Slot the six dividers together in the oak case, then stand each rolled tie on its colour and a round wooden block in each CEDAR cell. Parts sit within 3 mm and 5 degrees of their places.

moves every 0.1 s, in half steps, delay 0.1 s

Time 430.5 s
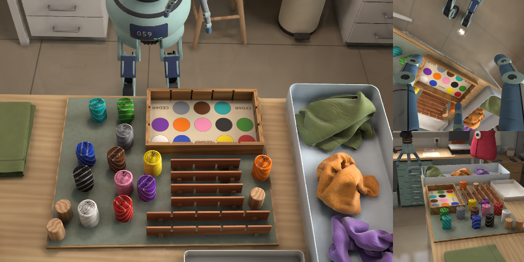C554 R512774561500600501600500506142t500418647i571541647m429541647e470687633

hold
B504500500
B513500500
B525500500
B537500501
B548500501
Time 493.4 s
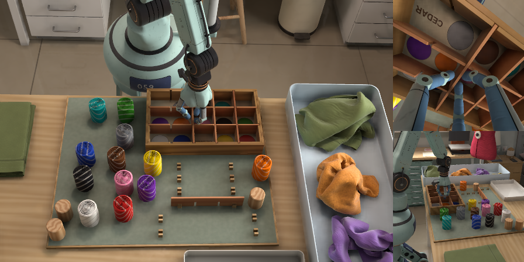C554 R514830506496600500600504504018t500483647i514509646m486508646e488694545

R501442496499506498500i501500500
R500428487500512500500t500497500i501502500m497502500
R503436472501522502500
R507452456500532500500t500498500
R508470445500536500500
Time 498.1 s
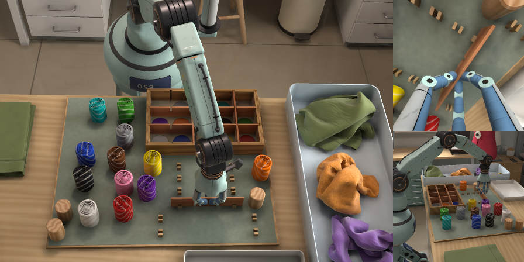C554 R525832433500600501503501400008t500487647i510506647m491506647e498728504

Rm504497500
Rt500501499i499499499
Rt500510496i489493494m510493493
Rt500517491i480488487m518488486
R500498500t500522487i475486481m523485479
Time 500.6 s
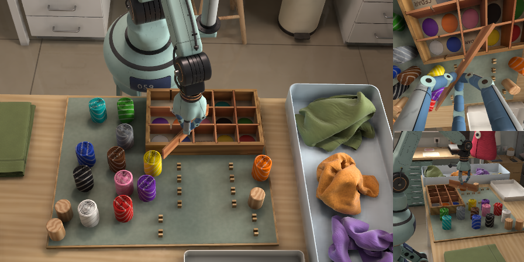C554 R508804476498600503581504441000t500489646i506504645m496504645e484694542

R477500560503462501500
R478502562503462501500
R477506560504464499500
R477508558504464499500
R479516557504462501500
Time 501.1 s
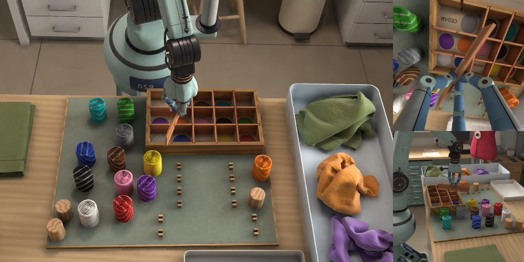C554 R502805493498600504596503473000t500489646i506504645m496504645e479690555

R481524552503462501500
R484536543502468499500
R488546533502474499500
R493538517502484499500
R497524505
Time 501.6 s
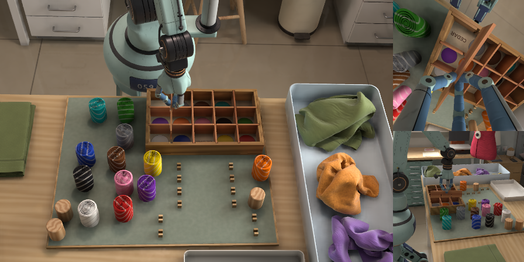C554 R497814505497600505600503504000t500489646i506504645m496504645e478689558

hold
R500502500
hold
hold
R500500500
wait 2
R500504500
R500508500500502500500
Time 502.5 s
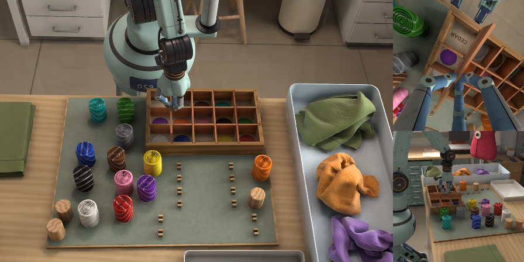C554 R497816505497600506600503504000t500489646i506504645m496504645e479689557

R500510500
R502510499
R501510497
R500508494
R499506498494500500500
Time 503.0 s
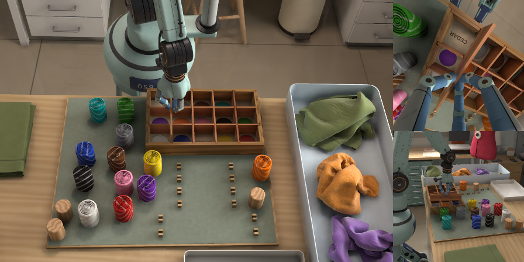C554 R497818505497600506600503503000t500489646i506504645m496504645e479690554

R501506504489500499500
R499504504
hold
R500502500
R501502502
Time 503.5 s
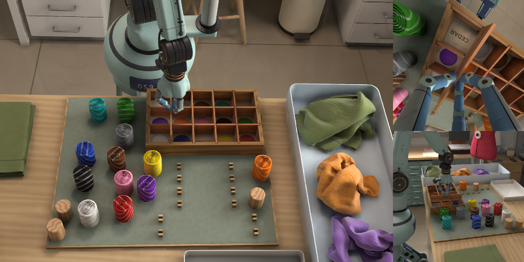C554 R497819505497600501600503503000t500489646i506504645m496504645e479689556

hold
hold
hold
R500508500
R500514500
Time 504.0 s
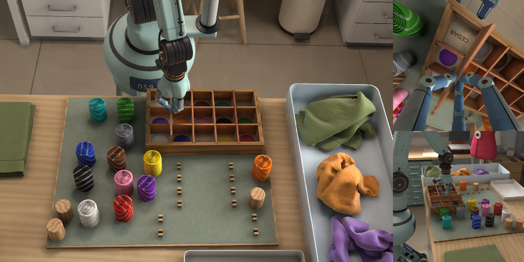C554 R497820505497600501600503503000t500489646i506504645m496504645e479689555

R500518500
R500520500
R500520500
R500520500
R500520500
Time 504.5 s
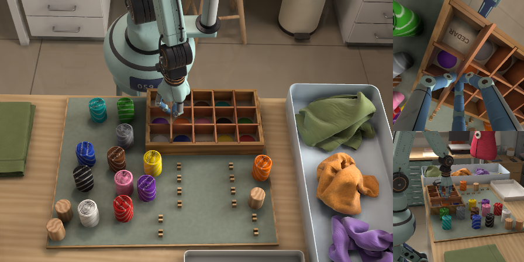C554 R497825505497600501600503503000t500489646i506504644m496504645e481691551

R500522500
R500520500
R500518500
R500516500
R500512500
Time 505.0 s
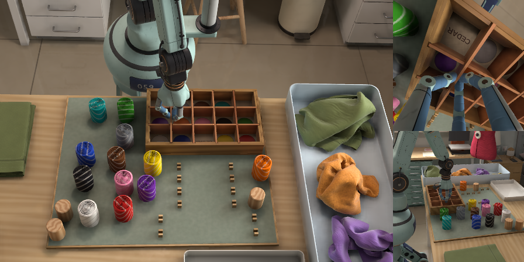C554 R497830505497600501600503503000t500489646i506504644m496504645e482692547

R500512500
R500510500t500515492i483490488m518489487
R500506500t500505498i494496497m506496497
R500500500500500500500t500499500i501500500m499500500
R500498500t500497500i503501500m497501500
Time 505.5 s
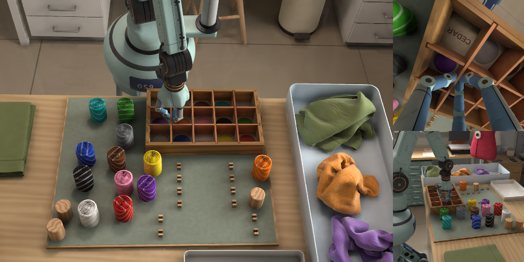C554 R497830505497600501600503503002t500488646i507505645m495505646e482693546

R500500500t500496500i504502500m496502500
hold
Ri502501500m498501500
R500498500t500501500i502501500m497502500
R500484500t500501500i503501501m495502500
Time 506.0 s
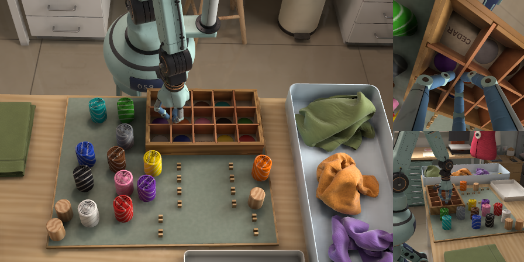C554 R497830505497600501600503503011t500484646i510507645m491507646e482693546

R499464498t500499500i503501501
R496440493i503501501m496501500
R490426482t500494501i507504501m493503501
R473436456t500483501i517509501m484509501
R458454427t500478500i520512500m480511500
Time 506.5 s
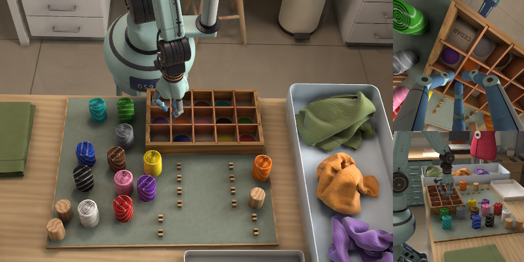C554 R494815500497600501600503503026t500478647i518510646m482511647e478689557

R450474411i516509500m484509500
R447490408500500500500
R447498408499500498500t500497500
R447500406
R447502406
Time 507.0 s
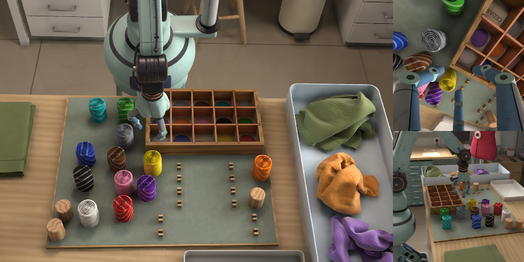C554 R480812475499600502600501503062t500461646i534519646m466520647e477694542

R447502408
R447500408
R448502412497498499500
R455512420
R462522434
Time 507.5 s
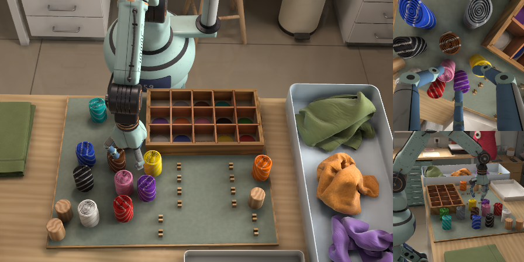C554 R466813451500600501600500504062t500461647i534519646m466520647e473704524

R479526461
R493524485
R499514498
hold
hold
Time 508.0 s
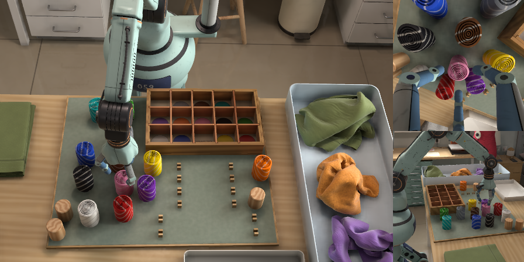C554 R464818446500600501600500504062t500461647i534519646m466520647e471708519

hold
hold
R502520499
R501538497t500501500i499500500m501499500
R501540496t500504499i495497499m505497499
R499532498t500505500i496498500m504498500
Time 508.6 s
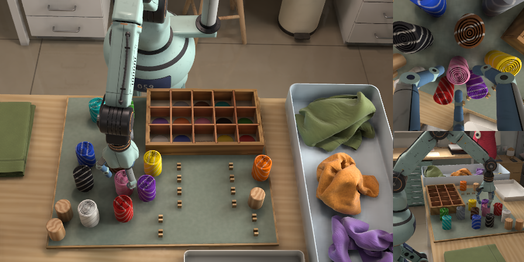C554 R464824445500600501600500504060t500462646i533519646m467519646e471711516

R500518500i496498500m504498500
Rt500504501i497498501m504498501
R500502500t500504500i496498500m504498500
Rt500505500i496498500m504497500
Rt500503499i497498499m504497499
R500500500t500508497i491494496m510494496
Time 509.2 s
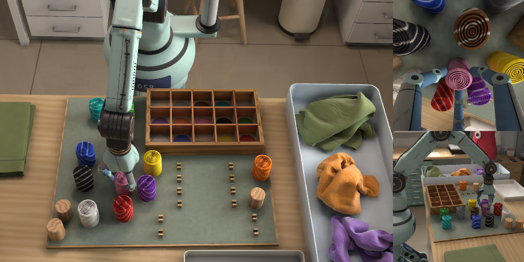C554 R464826445500600500600500504049t500467647i528516647m472517647e471712515

Rt500512495i484491493m516490493
Rt500513496i484491494m517490493
hold
hold
R500482500
R500460500t500512496
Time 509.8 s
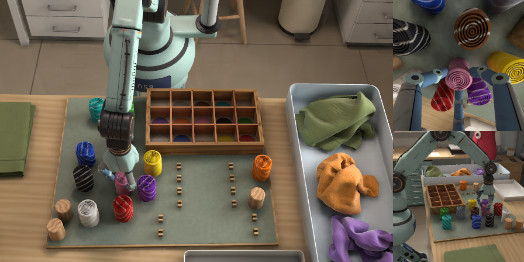C554 R464826445500600501600500504047t500468646i527515646m473516646e471711515

R500432500
R503412503
R517412520
R536426539
R556454557
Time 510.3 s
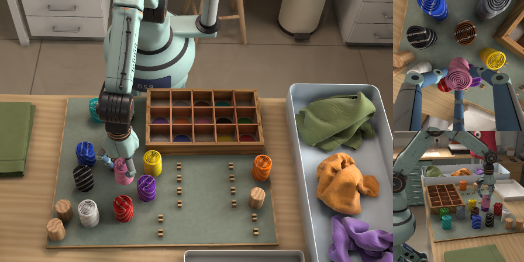C554 R465808447500600500600500504047t500468646i527515646m473516646e473704524

R571482572
R575498577
R576500579
R575500577
R575500577
